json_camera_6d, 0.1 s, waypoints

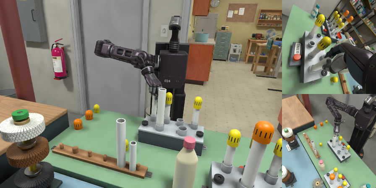R 71 13 932, -2 94 35, 55 30 -78, 17, tips 13 23 104, 22 52 105, 7 53 105, -9 36 47, -18 35 43. Base. Camera 1451, 3 -93 -37
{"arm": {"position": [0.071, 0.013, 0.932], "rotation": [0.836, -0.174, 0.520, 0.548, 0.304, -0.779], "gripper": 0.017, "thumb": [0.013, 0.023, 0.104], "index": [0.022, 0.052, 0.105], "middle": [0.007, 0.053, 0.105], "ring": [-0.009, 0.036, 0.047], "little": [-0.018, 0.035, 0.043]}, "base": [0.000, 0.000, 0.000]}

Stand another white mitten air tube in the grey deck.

{"arm": {"position": [0.071, 0.023, 0.936], "rotation": [0.837, -0.175, 0.518, 0.546, 0.308, -0.779], "gripper": 0.003, "thumb": [0.017, 0.056, 0.090], "index": [0.018, 0.036, 0.098], "middle": [0.005, 0.036, 0.097], "ring": [-0.009, 0.036, 0.047], "little": [-0.018, 0.035, 0.043]}, "base": [0.000, 0.000, 0.000]}
